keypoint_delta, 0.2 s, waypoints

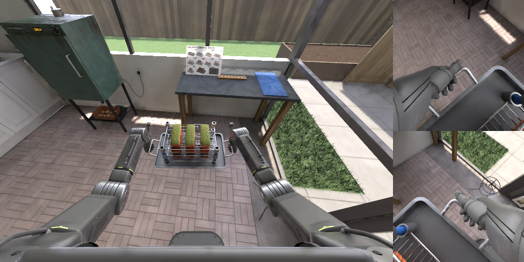R 177 679 470, -62 75 23, 79 59 17, 0, tips 53 81 67, 19 67 86, 4 60 87, -11 57 83, -26 56 74. L -246 680 471, 62 75 22, 79 -59 -18, 0, tips 54 -81 67, 19 -67 86, 4 -59 86, -11 -57 83, -27 -56 74. Base. Head 0 49. Camera 756, 0 75 66, 100 0 0

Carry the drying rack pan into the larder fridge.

R500494497503503503504503503t498501500i500496498m500500500r500500500l501498500 L501494498496503501495502501t500500500i501504498m500500500r500500500l500501500 B398539506
